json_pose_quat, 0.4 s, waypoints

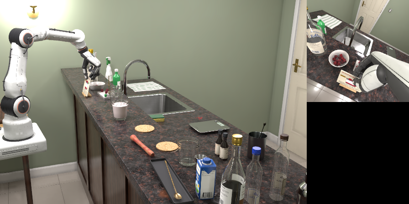R 564 306 123, -20 20 -96, 96 -14 -23, 0, tips 21 55 176, 34 74 178, 9 75 177, -15 61 79, -31 60 72. Base. Camera -121 -1878 647, 45 84 -29, 88 -47 1
{"arm": {"position": [0.564, 0.306, 0.123], "rotation": [0.143, -0.755, -0.640, 0.011], "gripper": 0.000, "thumb": [0.021, 0.055, 0.176], "index": [0.034, 0.074, 0.178], "middle": [0.009, 0.075, 0.177], "ring": [-0.015, 0.061, 0.079], "little": [-0.031, 0.060, 0.072]}, "base": [0.000, 0.000, 0.000]}

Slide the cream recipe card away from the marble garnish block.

{"arm": {"position": [0.563, 0.307, 0.118], "rotation": [0.145, -0.754, -0.640, 0.010], "thumb": [0.022, 0.065, 0.173], "index": [0.032, 0.069, 0.176], "middle": [0.008, 0.071, 0.175], "ring": [-0.015, 0.062, 0.079], "little": [-0.030, 0.059, 0.072]}}
